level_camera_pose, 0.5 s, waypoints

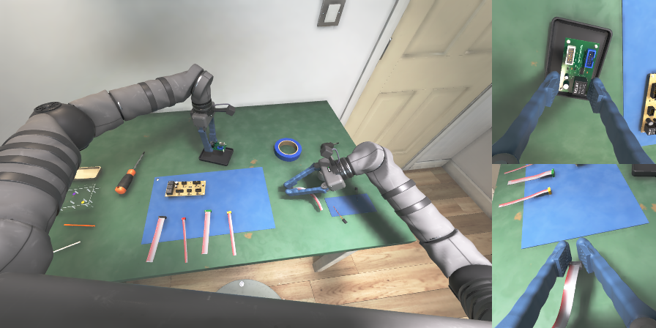R 144 558 332, -82 57 -5, -6 0 100, 9. L -139 552 532, 1 100 -4, -22 -3 -98, 38. Camera 620, 0 79 62, 100 0 0
R536640333418557495494500600009 L465638383501600496478497402038

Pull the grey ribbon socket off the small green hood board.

R534643333418557493491500600000 L464641384500600498475498403000
